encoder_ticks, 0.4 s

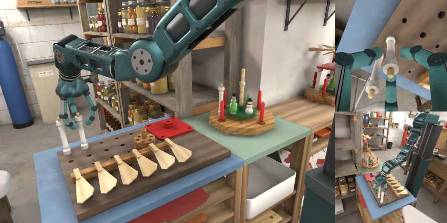R joints -40 44 57 -18 -65 -153, 552 353 918, 0 -1 -100, -97 -26 0, 33, tips 0 -25 153, 22 13 152, -22 12 153. Torso joints 722. Base. Camera -216 317 1213, 88 -30 -36, -35 -94 -6
1596,2547,2698,1848,1309,308,33,0,-25,153,22,13,152,-22,12,153,722,0,0,2048

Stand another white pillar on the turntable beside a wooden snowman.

1595,2546,2697,1847,1313,310,26,0,-20,153,18,11,152,-18,9,153,722,0,0,2048
